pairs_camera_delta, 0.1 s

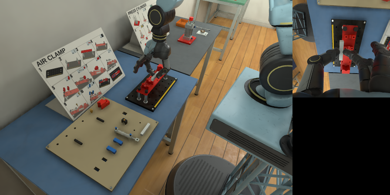R 45 -117 918, -5 73 68, -87 -37 34, 7, tips 0 -16 175, 30 96 175, 0 15 177, -30 102 173. Camera 1547, 5 -73 -68

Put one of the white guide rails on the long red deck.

position x=+21 y=-37 z=+40 rotation rx=+0.3 ry=+0.3 rz=-0.2 grip=-7 thumb thumb_x=+0 thumb_y=+6 thumb_z=-3 index index_x=+0 index_y=-1 index_z=+1 middle middle_x=+0 middle_y=-9 middle_z=-3 ring ring_x=+0 ring_y=-4 ring_z=+2
